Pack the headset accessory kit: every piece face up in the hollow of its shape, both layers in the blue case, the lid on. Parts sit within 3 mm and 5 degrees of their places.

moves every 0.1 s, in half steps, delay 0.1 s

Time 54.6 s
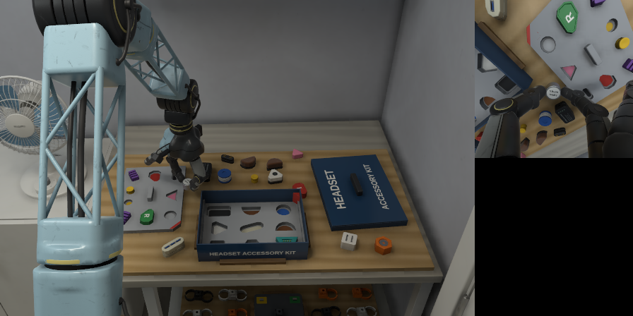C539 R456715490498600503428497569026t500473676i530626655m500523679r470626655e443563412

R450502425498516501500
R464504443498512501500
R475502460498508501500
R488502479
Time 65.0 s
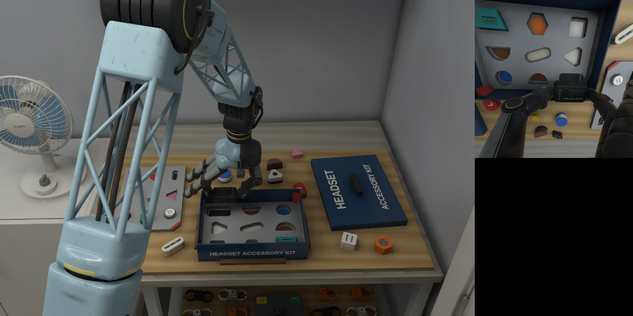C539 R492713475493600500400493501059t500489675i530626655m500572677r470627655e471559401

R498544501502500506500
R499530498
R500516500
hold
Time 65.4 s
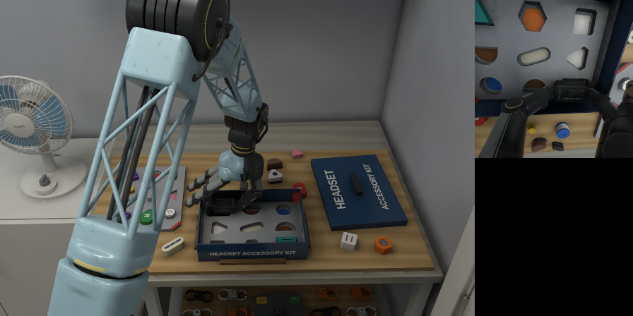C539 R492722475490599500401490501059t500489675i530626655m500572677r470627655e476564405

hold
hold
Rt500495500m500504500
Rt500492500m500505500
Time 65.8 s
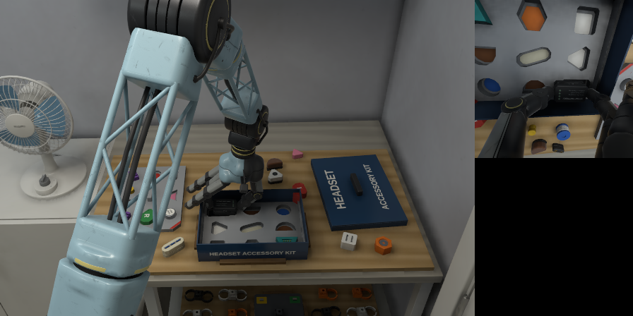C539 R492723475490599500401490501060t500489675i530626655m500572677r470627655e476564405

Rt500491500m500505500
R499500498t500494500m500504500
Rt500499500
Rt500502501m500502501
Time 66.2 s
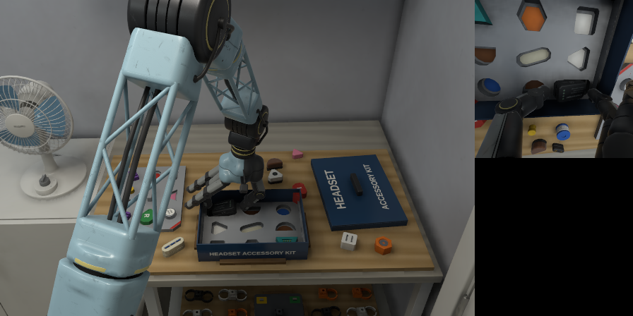C539 R492723475490599500401490501074t500481675i530626655m500578677r470627655e476564405

Rm500500501
Rt500502500
hold
hold
R502500499499500515500e527510498
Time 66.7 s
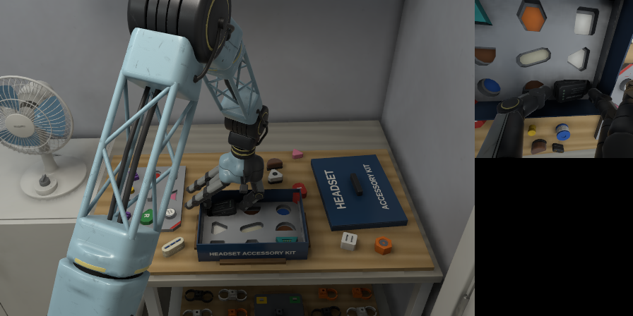C539 R492723475490599500401490501072t500483676i530626655m500579678r470627655e476564405

R503498501499500530500
R504498500501500538500
R500496500502500540500
R496496500503500535500
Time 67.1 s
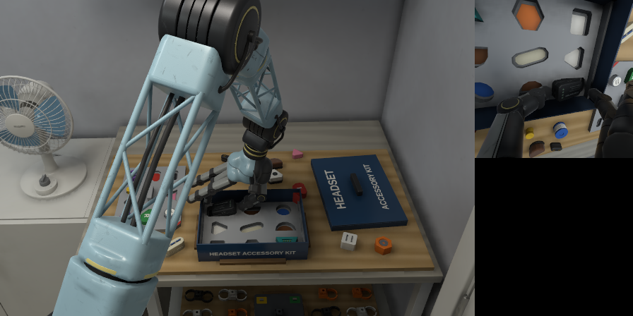C539 R492723475471596500404471501071t500484676i530626655m500578678r470627655e486568404

R496498501502500529500
R492500501501500525500
R489500500500500523500
R489500500499500522500
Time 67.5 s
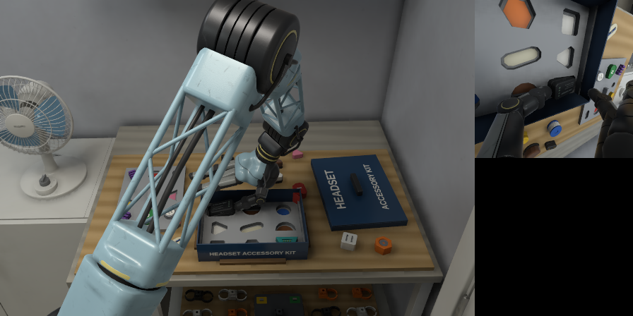C539 R490722475452588501412452500071t500484676i530626655m500578678r470627655e499574402

R489500500500500517500
R494500500500500511500
R496500500
R497500499501500502500
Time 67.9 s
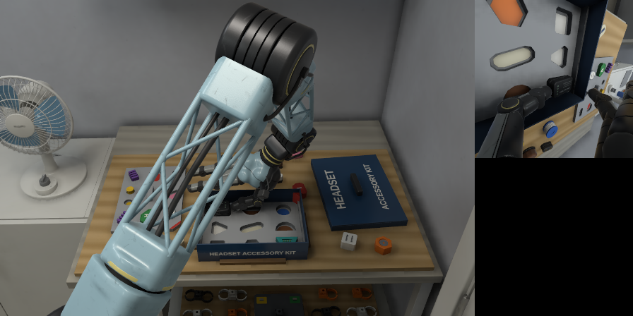C539 R488722475444583500417444501071t500484676i530626655m500578678r470627655e505578401

hold
R500496500
R500478500
R500456500e481472488
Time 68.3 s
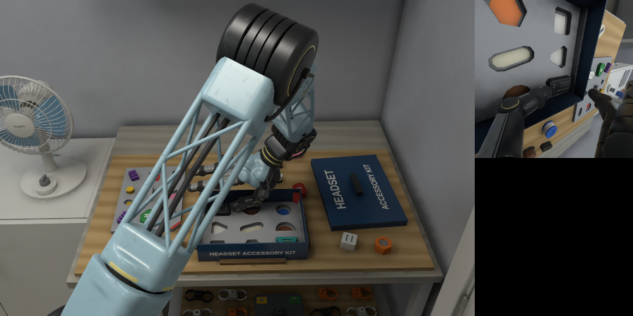C539 R488722475443582501418443500071t500484676i530626655m500578678r470627655e506578401

R504434505500498496500
R508426521500492489500
R522436554501480474500
R536460585502468461500
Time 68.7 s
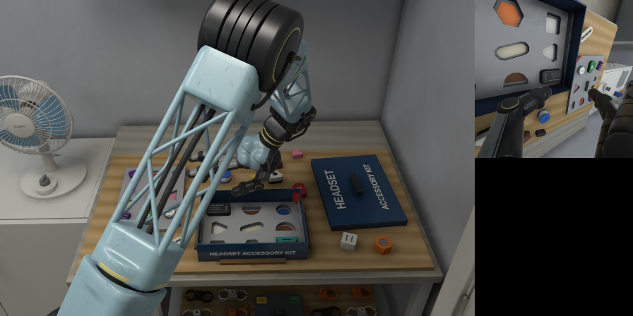C539 R489708477448585499415448497071t500484676i530626655m500578678r470627655e500571398

R540498602505460451500
R540530602509460450500
R539548594514464452500
R535550583516468458500
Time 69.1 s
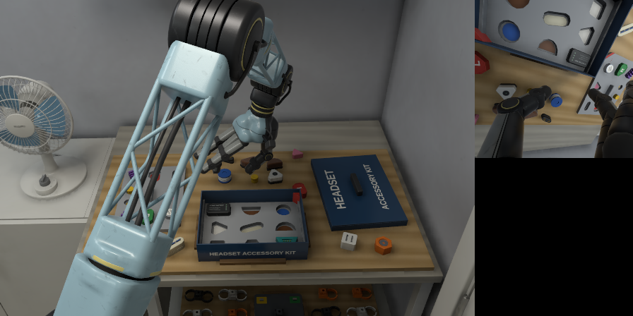C539 R499709497479597493407478471071t500484676i530626655m500578678r470627655e488573409

R528542562513476467500
R518528542511484477500
R510516522506492487500
hold
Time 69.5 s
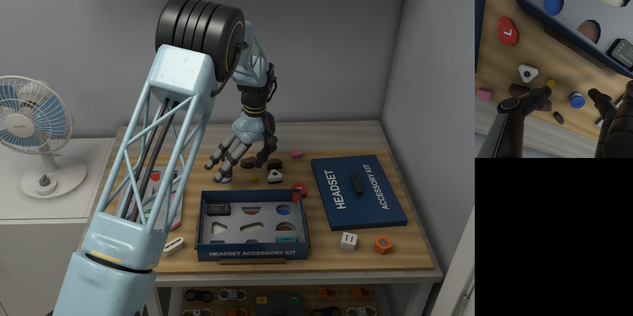C539 R504717509499600499410498456071t500484676i530626655m500578678r470627655e481579418

R500502500501498497500
hold
Rt500489500m500494500
Rm500487502
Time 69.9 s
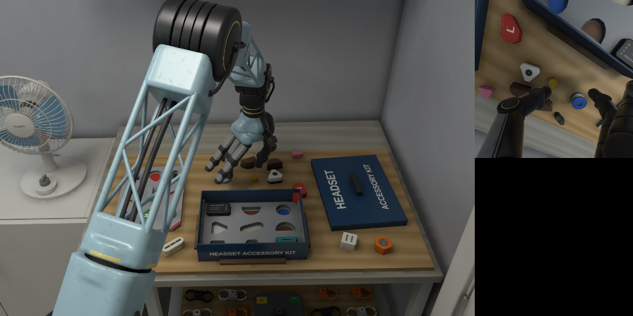C539 R504717509500600500411500454071t500483676i530626655m500578678r470627655e480579419

Rt500489500m500487502
Rt500494500m500487502
Rm500487501
Rm500487501
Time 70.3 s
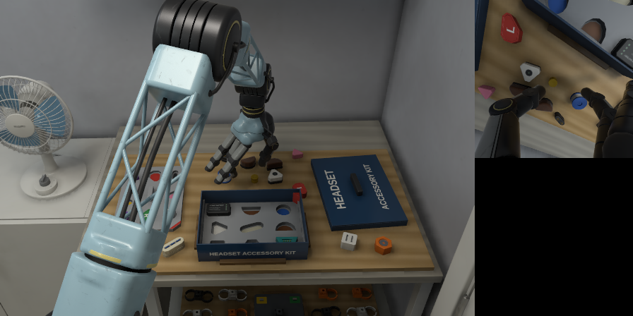C539 R504717509500600500411500454067t500472676i530626655m500563680r470627655e480579419

Rm500487500
Rm500487500
Rm500487499
Rm500488499
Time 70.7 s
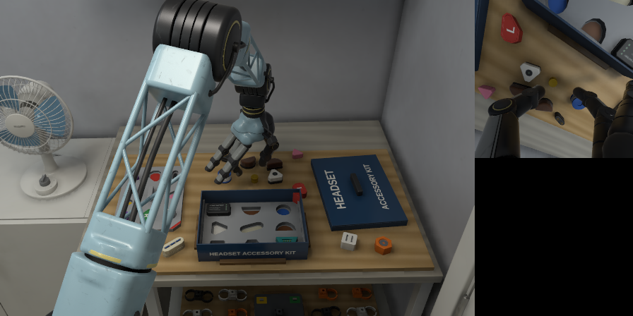C539 R504717509500600500411500454052t500471676i530626655m500547681r470627655e480579419

Rm500488498
Rm500488498
Rm500490499
Rm500493499
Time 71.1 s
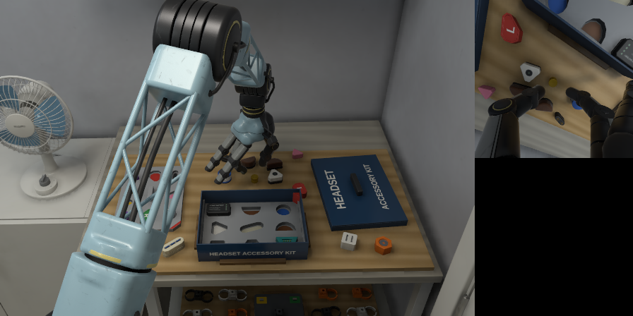C539 R504717509500600500411500454037t500471676i530626655m500532678r470627655e480579419

hold
hold
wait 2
R502524499
R503548501
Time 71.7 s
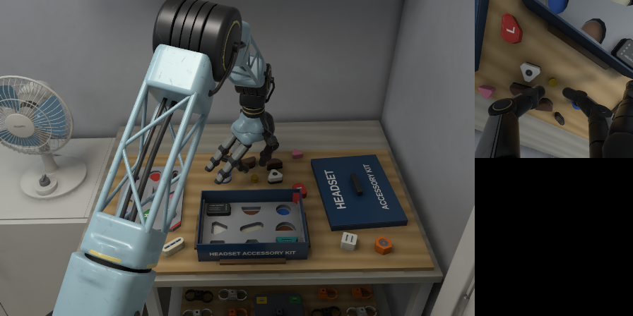C539 R504717509500600500411500454032t500471676i530626655m500527678r470627655e480579419

R503556501
R500544500
R499522498
R499510498
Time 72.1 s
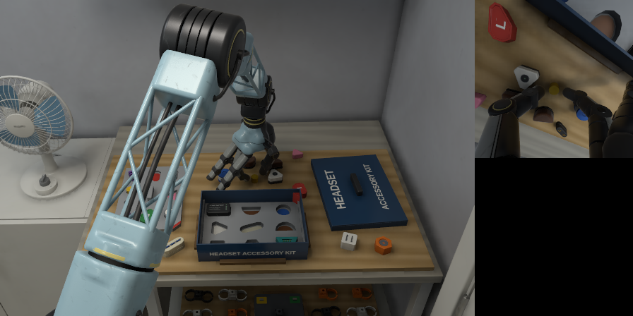C539 R505727509500600500411500454032t500471676i530626655m500527678r470627655e482584423

hold
hold
Rt500508500m500494501
Rm500495501
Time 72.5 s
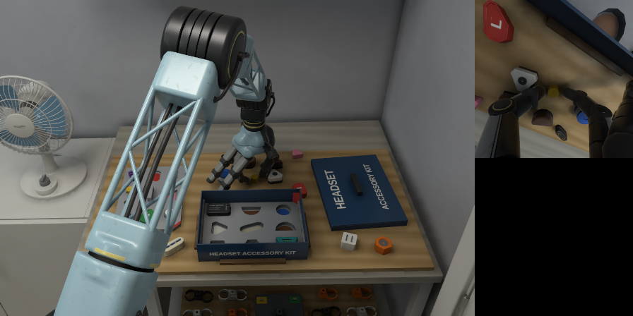C539 R505728509500600500411500454032t500471676i530626655m500527678r470627655e482585423

Rm500494501
Rm500493500
Rm500492499
Rt500502500m500491498
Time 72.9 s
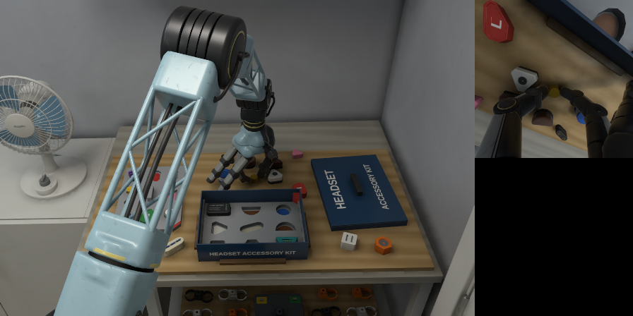C539 R505728509500600500411500454019t500478676i530626655m500521679r470627655e482585423

Rt500503500m500490498
Rt500505499m500490497
Rt500507498m500489496
Rt500509497m500488495
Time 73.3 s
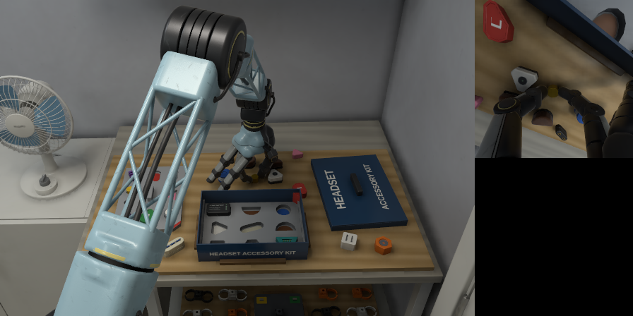C539 R505728509500600500411500454017t500477677i530626655m500517679r470627655e482585423

Rt500511497
hold
R500496500
R500476500
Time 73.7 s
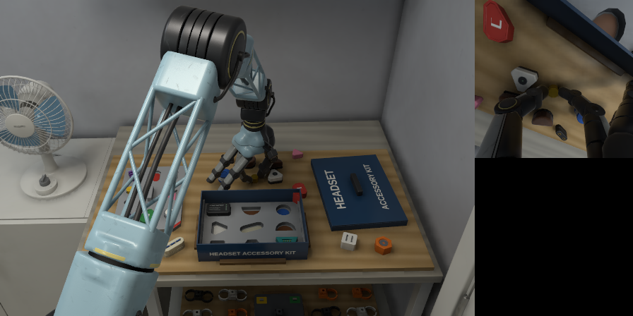C539 R505728509500600500411500454016t500479677i530626655m500518679r470627655e482585423

R496452500
R472438493502502499500e468458478
R441440484500504500500e452450475
R404462478500506500500e443452479
